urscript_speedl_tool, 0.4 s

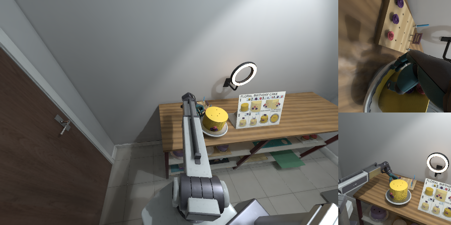R 274 727 675, 43 69 -58, 51 34 79, 35, tips 15 22 122, 23 70 122, 6 73 123, -8 31 78, -18 32 70. Base. Camera 1655, 0 71 71, 100 0 0

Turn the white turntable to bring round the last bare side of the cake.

speedl(in_tool([-0.042, 0.096, -0.007, 0.44, 0.23, 0.45]), a=5)
rq_move(152)
set_thumb([0.000, 0.000, 0.000])
set_index([0.001, 0.006, 0.002])
set_middle([0.000, 0.000, 0.000])
set_ring([0.000, 0.000, 0.000])
set_little([0.000, 0.000, 0.000])
set_base([0.000, 0.000, 0.000])
